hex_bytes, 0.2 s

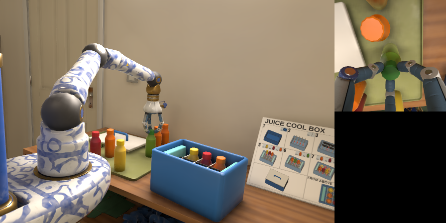R -56 353 1238, 0 100 0, 33 0 -94, 28, tips 0 -21 146, 19 11 146, -19 11 146. Base. Camera 493, 1 20 98, 100 -6 0

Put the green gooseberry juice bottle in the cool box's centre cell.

8017FB721800800800E8F800800800800800800800800800800800800
